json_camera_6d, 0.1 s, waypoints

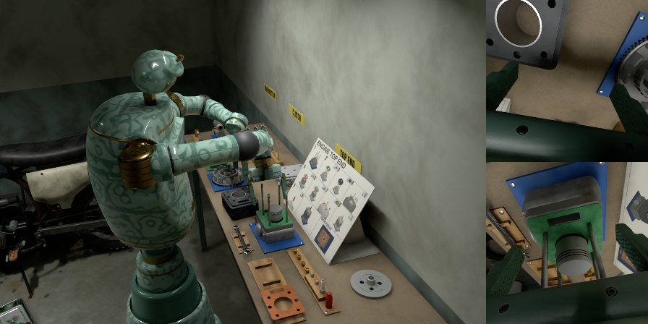R 97 135 1630, 16 98 9, 96 -18 22, 110. L -10 40 1817, 7 90 44, -35 -39 85, 110. Base. Camera 976, -6 -89 -45
{"right": {"position": [0.097, 0.135, 1.630], "rotation": [-0.231, -0.055, 0.971, 0.959, -0.178, 0.219], "gripper": 0.110}, "left": {"position": [-0.010, 0.040, 1.817], "rotation": [-0.935, 0.214, -0.284, -0.348, -0.390, 0.852], "gripper": 0.110}, "base": [0.000, 0.000, 0.000]}

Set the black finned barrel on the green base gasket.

{"right": {"position": [0.095, 0.106, 1.616], "rotation": [-0.227, -0.052, 0.973, 0.962, -0.168, 0.215], "gripper": 0.110}, "left": {"position": [-0.013, 0.053, 1.798], "rotation": [-0.935, 0.213, -0.284, -0.348, -0.390, 0.853], "gripper": 0.110}, "base": [0.000, 0.000, 0.000]}
